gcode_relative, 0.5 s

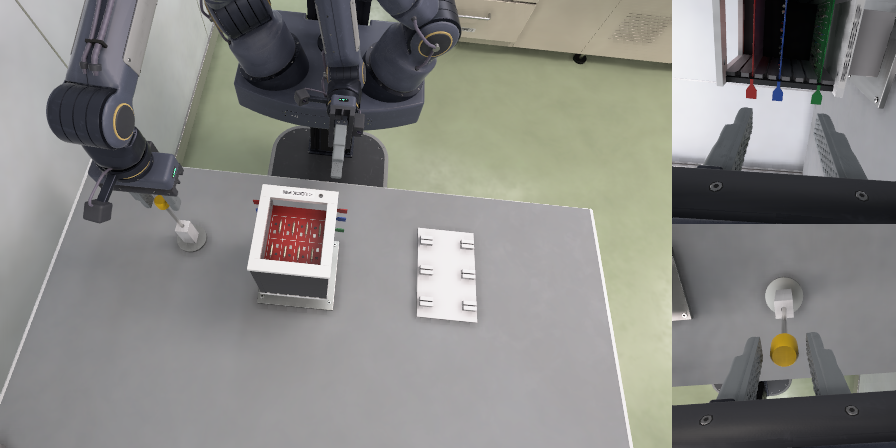R 523 -248 1043, 0 0 -100, 0 -100 0, 36. L 388 37 995, 100 0 0, 0 -1 -100, 50. Base. Camera 795 41 1665, -39 1 -92, -9 99 4

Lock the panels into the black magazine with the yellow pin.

T1 G91 G1 X-0.1 Y-0.3 Z-0.2 A0.0 B0.0 C-0.5 S0.0
